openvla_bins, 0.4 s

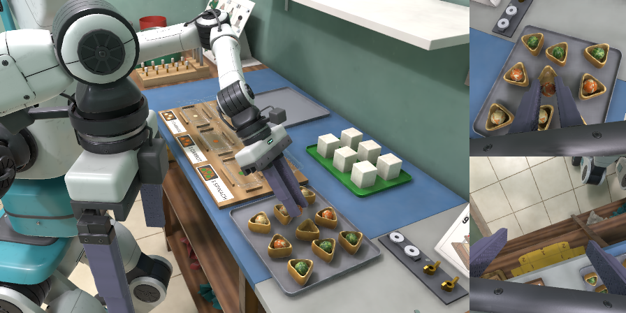R -112 120 465, 1 84 55, 9 -55 83, 128. L 132 105 825, 50 85 14, -58 45 -68, 23. Base. Camera 616, -1 -84 -55

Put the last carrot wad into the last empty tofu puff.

128 128 128 128 128 128 255 144 145 125 128 128 128 44 128 128 128
